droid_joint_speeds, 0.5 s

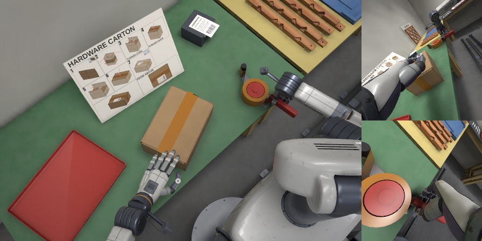R joints -25 43 9 119 21 -95 95, 318 -445 833, -4 26 -97, 13 -96 -26, 18, tips 14 28 124, 21 61 125, 4 61 126, -12 60 121, -28 58 110. L joints 47 74 -86 131 73 -14 -19, 353 126 945, 14 -34 -93, -35 86 -36, 34, tips 55 -92 66, 26 -137 105, 5 -145 109, -17 -133 108, -41 -114 95. Torso joints 780. Base. Camera 148 233 2030, 28 -25 -93, -67 -74 0

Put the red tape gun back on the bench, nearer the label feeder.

[0.50, 0.10, -0.17, -0.50, 0.11, 0.08, -0.21, 0.97, -0.001, -0.019, 0.009, 0.001, 0.012, 0.005, 0.001, 0.006, 0.002, 0.000, 0.000, 0.000, 0.000, 0.000, 0.000, 0.00, 0.00, 0.00, 0.00, 0.00, 0.00, 0.00, 0.65, 0.000, 0.000, 0.000, 0.000, 0.000, 0.000, 0.000, 0.000, 0.000, 0.000, 0.000, 0.000, 0.000, 0.000, 0.000, -0.001, 0.000, 0.000, 0.000]
